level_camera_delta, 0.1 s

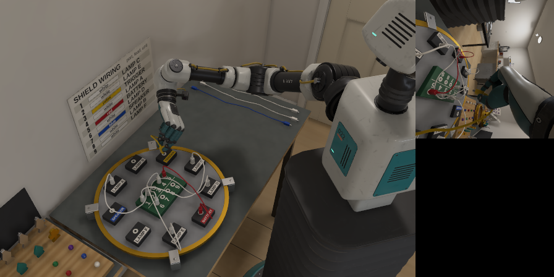R -141 916 839, -45 70 -55, 69 -12 -71, 1, tips 17 34 124, 16 56 126, 6 45 62, -10 43 56, -22 42 51. Base. Camera 1142, 0 72 69, 100 0 0

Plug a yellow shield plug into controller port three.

R475514478496495515499t501512496i502487496m500500500r500499500l501499500 B500500500
